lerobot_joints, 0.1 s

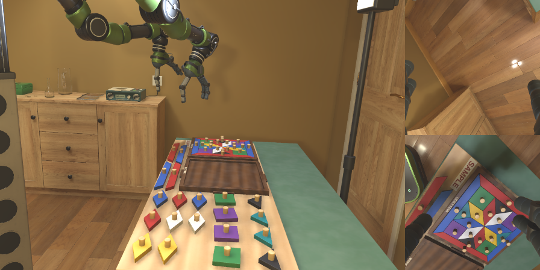R joints -16 49 31 13 -114 22, 645 -39 214, 6 0 -100, 99 -8 6, 95, tips 0 -57 145, 12 55 146, -12 55 146. L joints 0 37 62 0 -110 0, 728 222 255, 48 0 -88, -88 0 -48, 126, tips 0 75 145, 12 -74 147, -12 -74 147. Torso joints 831. Base. Camera -351 -1049 427, 70 67 -25, 70 -71 4
{"right_j1.pos": -15.9, "right_j2.pos": 49.3, "right_j3.pos": 31.3, "right_j4.pos": 13.3, "right_j5.pos": -114.2, "right_j6.pos": 22.3, "right_grip.pos": 75, "right_thumb_x.pos": 0.0, "right_thumb_y.pos": -56.6, "right_thumb_z.pos": 145.3, "right_index_x.pos": 11.5, "right_index_y.pos": 55.3, "right_index_z.pos": 146.4, "right_middle_x.pos": -11.5, "right_middle_y.pos": 55.3, "right_middle_z.pos": 146.4, "left_j1.pos": 0.0, "left_j2.pos": 36.6, "left_j3.pos": 61.9, "left_j4.pos": 0.0, "left_j5.pos": -109.8, "left_j6.pos": 0.0, "left_grip.pos": 100, "left_thumb_x.pos": 0.0, "left_thumb_y.pos": 75.2, "left_thumb_z.pos": 145.4, "left_index_x.pos": 11.5, "left_index_y.pos": -74.1, "left_index_z.pos": 146.5, "left_middle_x.pos": -11.5, "left_middle_y.pos": -74.1, "left_middle_z.pos": 146.5, "t1.pos": 830.9, "forward.pos": 0.0, "left.pos": 0.0, "turn_left.pos": 0.0}

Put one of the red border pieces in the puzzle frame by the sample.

{"right_j1.pos": -15.8, "right_j2.pos": 43.3, "right_j3.pos": 38.6, "right_j4.pos": 14.8, "right_j5.pos": -112.5, "right_j6.pos": 26.3, "right_grip.pos": 58, "right_thumb_x.pos": 0.0, "right_thumb_y.pos": -43.6, "right_thumb_z.pos": 145.3, "right_index_x.pos": 11.5, "right_index_y.pos": 42.3, "right_index_z.pos": 146.4, "right_middle_x.pos": -11.5, "right_middle_y.pos": 42.3, "right_middle_z.pos": 146.4, "left_j1.pos": 0.0, "left_j2.pos": 36.6, "left_j3.pos": 61.9, "left_j4.pos": 0.0, "left_j5.pos": -109.8, "left_j6.pos": 0.0, "left_grip.pos": 100, "left_thumb_x.pos": 0.0, "left_thumb_y.pos": 75.2, "left_thumb_z.pos": 145.4, "left_index_x.pos": 11.5, "left_index_y.pos": -74.1, "left_index_z.pos": 146.5, "left_middle_x.pos": -11.5, "left_middle_y.pos": -74.1, "left_middle_z.pos": 146.5, "t1.pos": 830.9, "forward.pos": -0.1, "left.pos": 0.0, "turn_left.pos": 0.0}
